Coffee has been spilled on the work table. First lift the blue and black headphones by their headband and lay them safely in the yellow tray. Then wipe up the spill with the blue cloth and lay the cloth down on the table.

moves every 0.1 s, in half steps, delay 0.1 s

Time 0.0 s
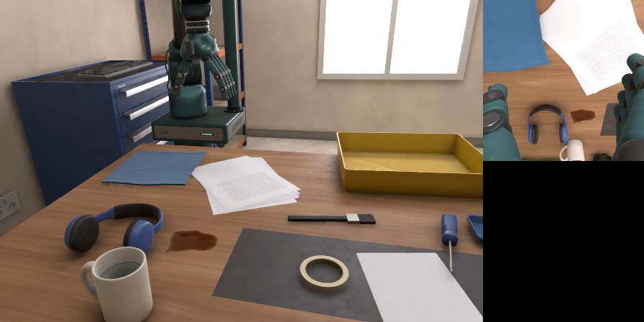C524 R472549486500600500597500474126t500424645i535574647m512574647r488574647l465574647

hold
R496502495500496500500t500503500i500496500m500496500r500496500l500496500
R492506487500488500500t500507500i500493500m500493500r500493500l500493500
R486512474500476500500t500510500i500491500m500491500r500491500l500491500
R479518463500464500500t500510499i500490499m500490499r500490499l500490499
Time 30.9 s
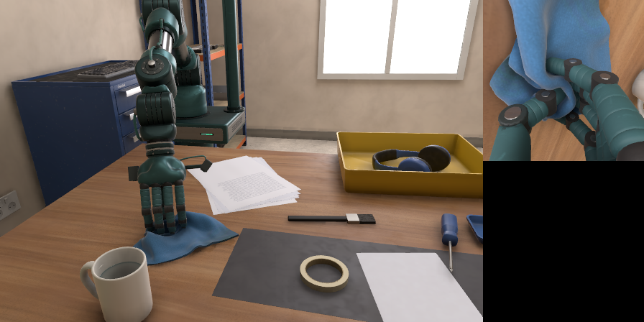C524 R456605410506590457513457411000t500494642i535490641m512509648r488510648l465491642

R578518522t500521487
R583516511
R584512502
R581510488
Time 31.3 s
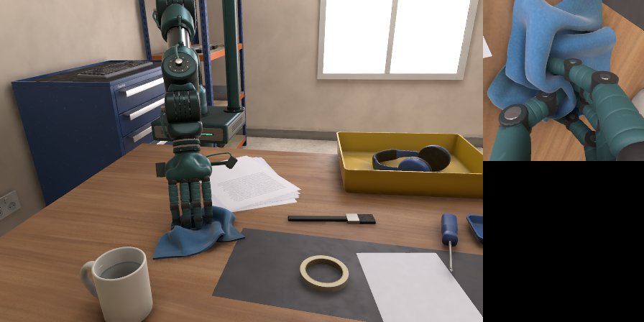C524 R471605415506590457513457411000t500494642i535490641m512509648r488510648l465491641

R579508477
R567504463
R554500449
R529494440
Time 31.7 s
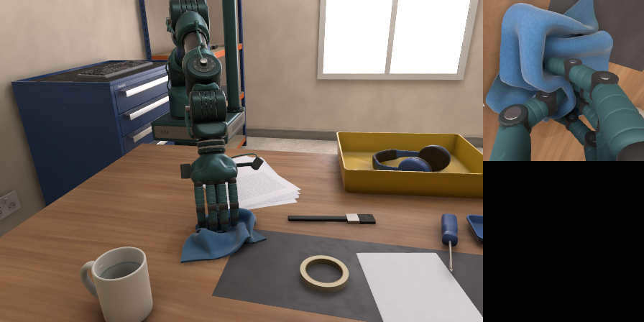C524 R485605410506591458513458410000t500494642i535490641m512509648r488510648l465490641

R502492435
R470490440
R449492450
R435494465
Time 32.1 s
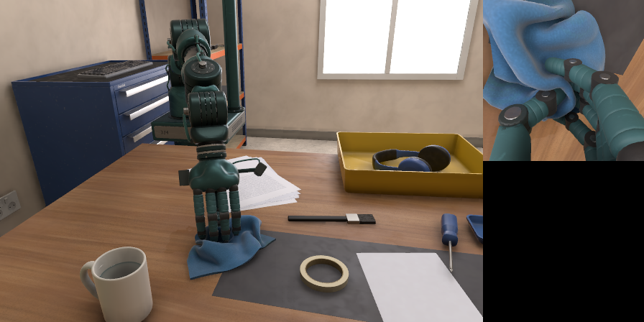C524 R483603398506591459513458410000t500494642i535490641m512509648r488510648l465490641

R429500478
R424500489
R423504500
R429506514
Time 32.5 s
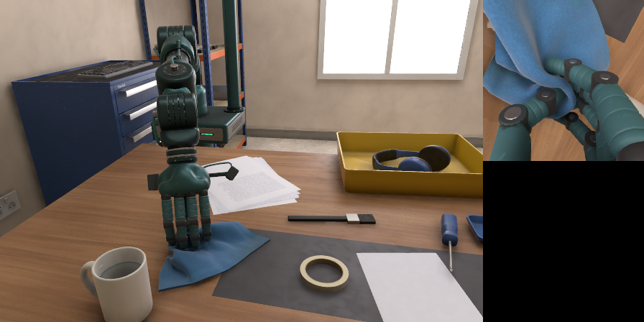C524 R469603394506591458513458410000t500494642i535490641m512509648r488510648l465491641

R435506527
R449506541
R470508554
R496512557
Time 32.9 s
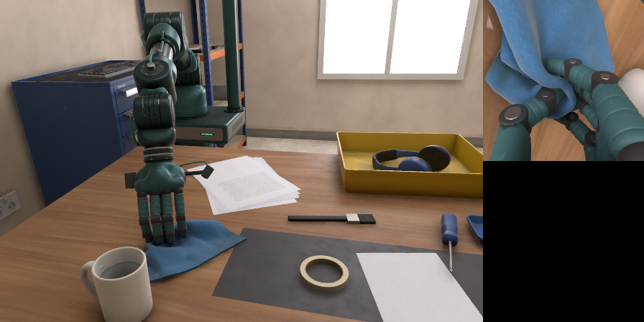C524 R458603399506590458513457411000t500494642i535490641m512509648r488510648l465491642

R524514551
R543516540
R552516527
R552514515
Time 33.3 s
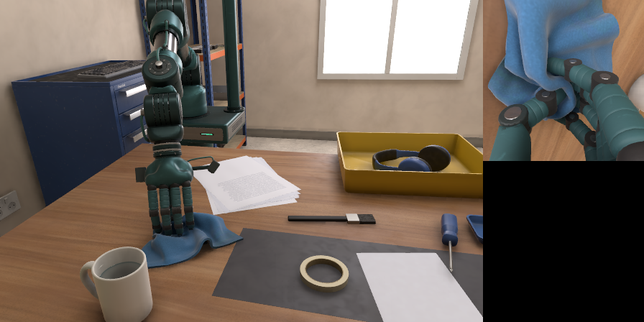C524 R461605409506590457513457411000t500494642i535490641m512509648r488510648l465491642

R551514509
R539512506
hold
hold
